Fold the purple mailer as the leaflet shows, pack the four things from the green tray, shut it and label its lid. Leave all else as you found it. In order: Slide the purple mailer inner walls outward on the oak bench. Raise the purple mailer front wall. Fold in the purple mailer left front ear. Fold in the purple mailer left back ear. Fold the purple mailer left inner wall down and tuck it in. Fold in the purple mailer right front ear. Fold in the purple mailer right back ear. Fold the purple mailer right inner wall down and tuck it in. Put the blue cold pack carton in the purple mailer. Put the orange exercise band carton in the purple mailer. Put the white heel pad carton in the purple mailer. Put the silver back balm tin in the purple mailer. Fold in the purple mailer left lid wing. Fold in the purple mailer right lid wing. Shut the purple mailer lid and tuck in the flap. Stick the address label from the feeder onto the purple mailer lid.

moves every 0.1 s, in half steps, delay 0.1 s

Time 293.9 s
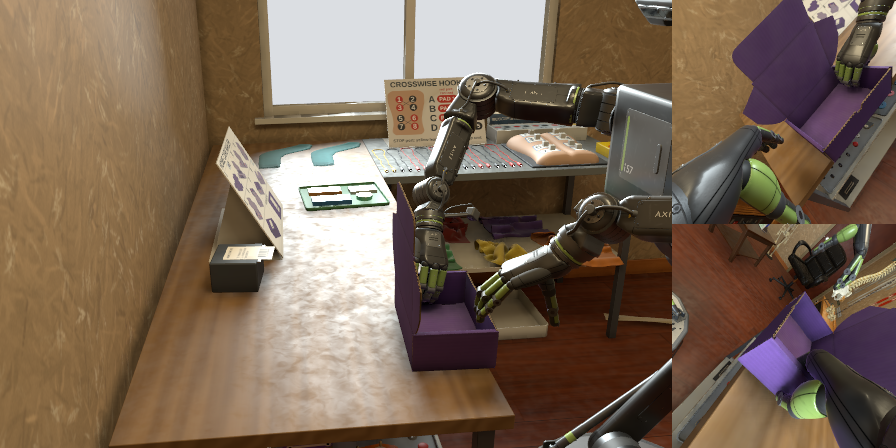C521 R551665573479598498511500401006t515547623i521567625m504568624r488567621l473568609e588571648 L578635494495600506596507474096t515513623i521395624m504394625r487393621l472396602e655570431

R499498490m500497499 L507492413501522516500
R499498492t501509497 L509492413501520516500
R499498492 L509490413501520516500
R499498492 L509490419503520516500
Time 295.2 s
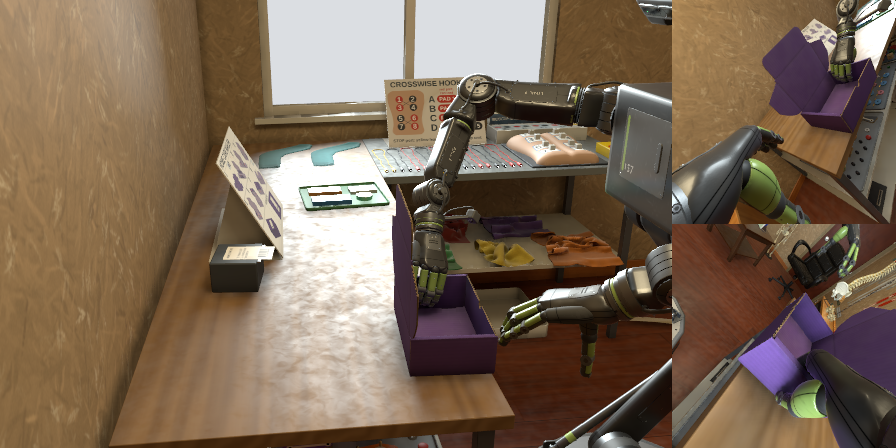C521 R551665569479598498511500401005t515547623i521567625m504567624r488567621l473568609e587571645 L580633464477597512584526452096t515513623i521395624m504394625r487393621l472396602e683579430

hold
hold
hold
B500498500
B501493500
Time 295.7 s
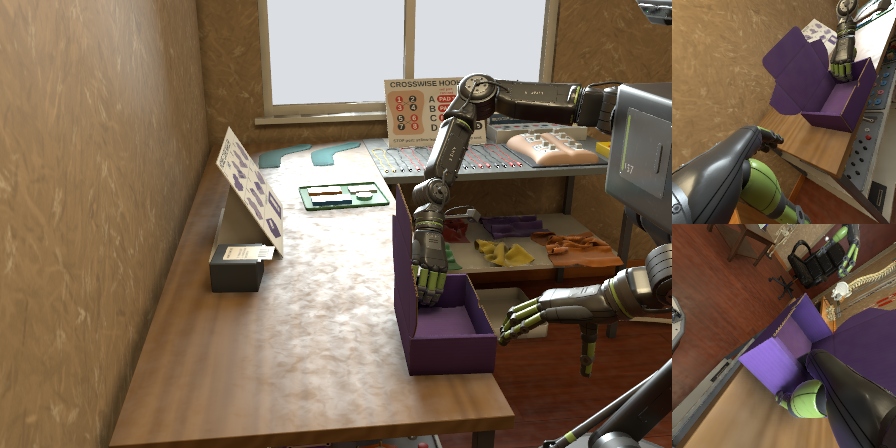C521 R551665569479598498510500401005t515547623i521567625m504567624r488567621l473568609e587571645 L580633464477597512584526452096t515513623i521395624m504394625r487393621l472396602e683579430

L501496504 B503486500
L500494506500500500500 B504478500
B505471500
B507464500
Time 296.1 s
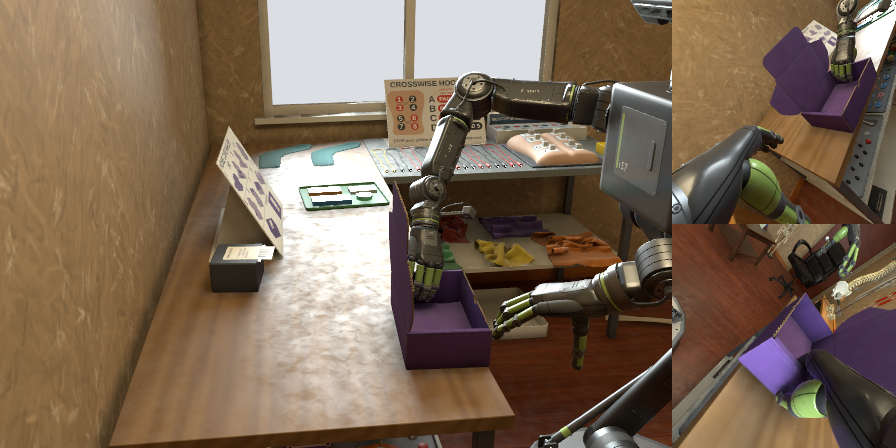C521 R549665576479598498511500401005t515547623i521567625m504567624r488567621l473568609e585571651 L578633470477597513584526452096t515513623i521395624m504394625r487393621l472396602e681579435

B508457500
B509451500
B510446500
B511442500
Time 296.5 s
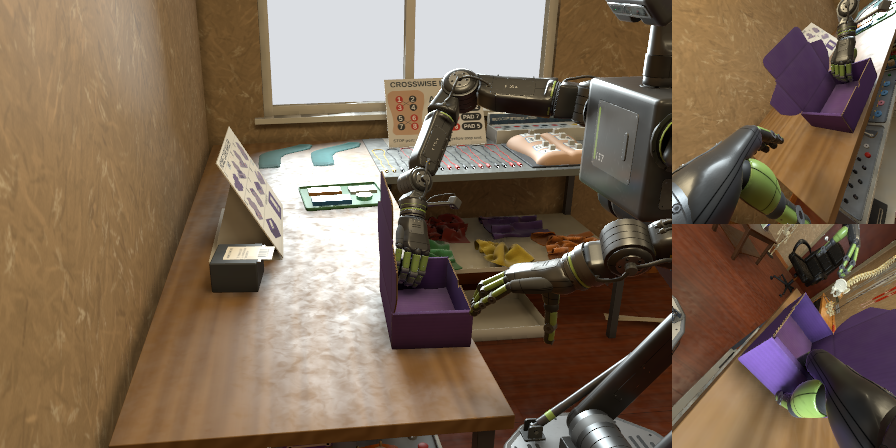C521 R544665595479598498510500401005t515547623i521567625m504567624r488567621l473568609e580571668 L573632489477597513584526452096t515513623i521395624m504394625r487393621l472396602e676579452

B512438500
B513434500
B513432501
Rt500509496m500496498 B513430501
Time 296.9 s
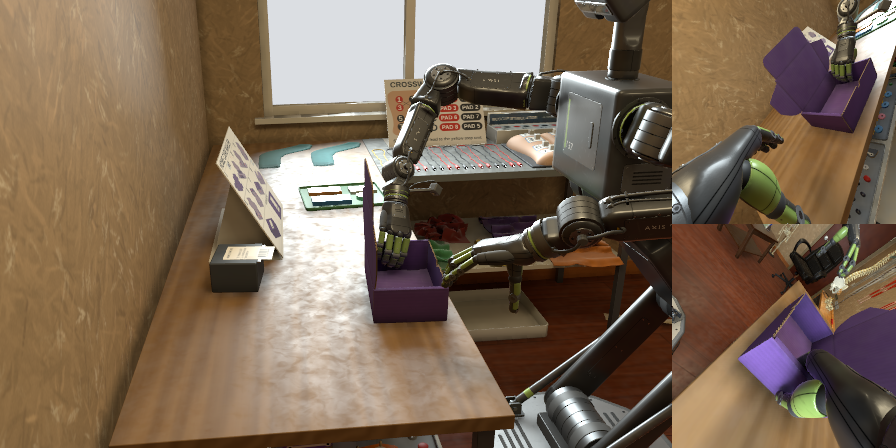C521 R536665621479598498511500401005t515547623i521567625m504567624r488567621l473568609e573571694 L565632516477597513584526452096t515513623i521395624m504394625r487393621l472396602e668579478

B513429500
B513429500
B513430500
B513431500
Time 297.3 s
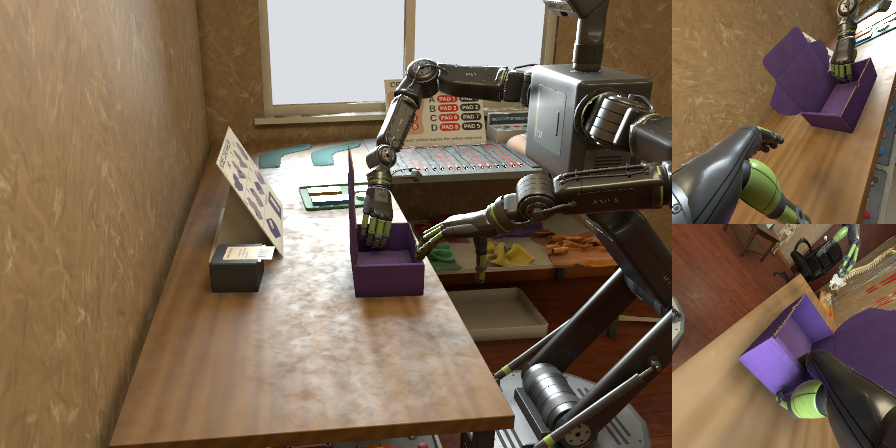C521 R527665651479598498511500401005t515547623i521567625m504567624r488566621l473568609e564571723 L556632546477597512584526453096t515513623i521395624m504394625r487393621l472396602e660579508

B513433500
L503498501 B512436500
B511440500
B510445500
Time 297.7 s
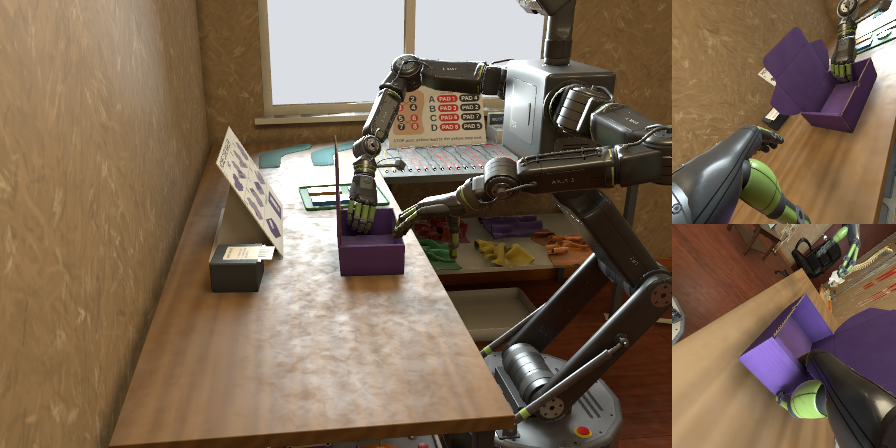C521 R519665679479598498511500401005t515547623i521567625m504567624r488566621l473568609e555571751 L548632574478597512584526453096t515513623i521395624m504394625r487393621l472396602e652579536

B509451500
B508457500
B507463500
B506469501
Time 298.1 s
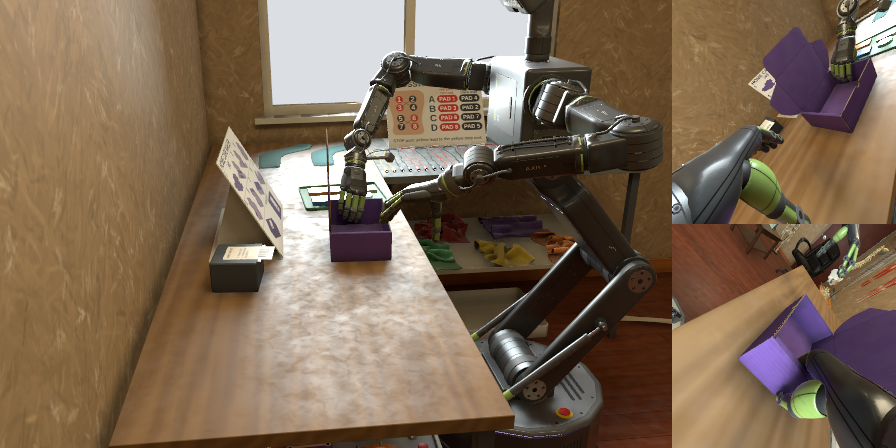C521 R513665699479598498511500401005t515547623i521567625m504567624r488566621l473568609e549571773 L543632594477597512584526453096t515513623i521395624m504394625r487393621l472396602e646579557

B505476500
B503484500
B501492500
hold
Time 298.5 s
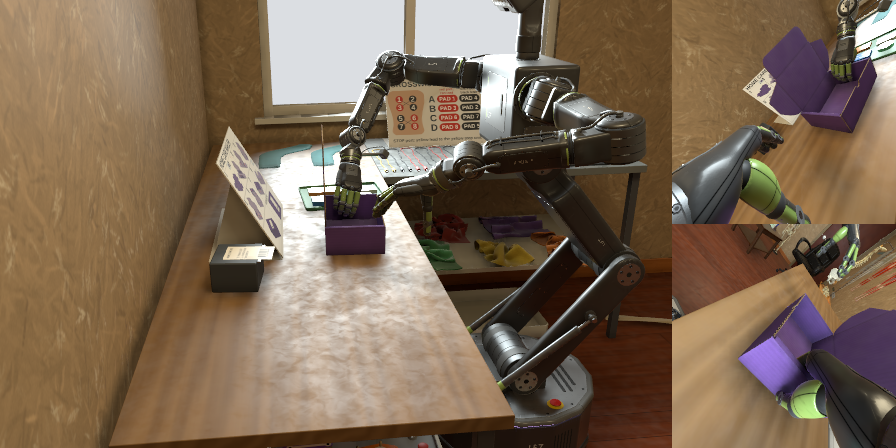C521 R510665708479598498511500401005t515547623i521567625m504567624r488566621l473568609e546571783 L540632603478597512584526453096t515513623i521395624m504394625r487393621l472396602e643579568

hold
hold
hold
hold
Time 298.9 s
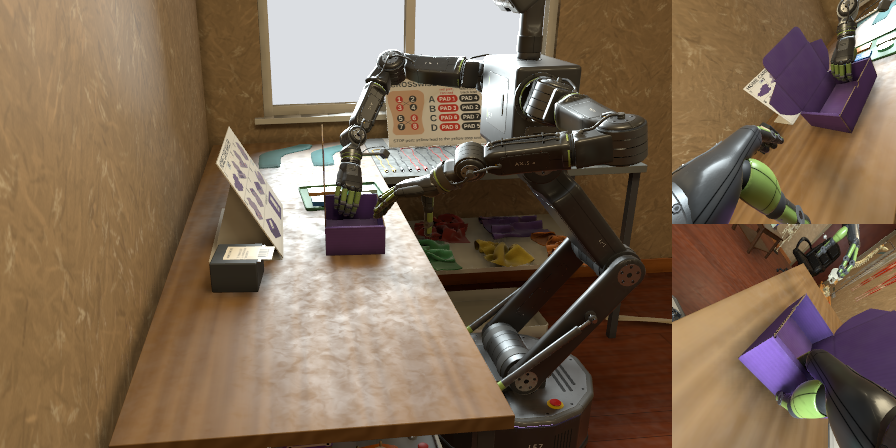C521 R511665707479598498511500401005t515547623i521567625m504567624r488566621l473568609e546571784 L540633602477597513584526453096t515513623i521395624m504394625r487393621l472396602e643579568

hold
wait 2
Rt500508497
R501496502t500504498i500497499m500498499r500499500
R501494502t500499500i500501500m500501500r500501500
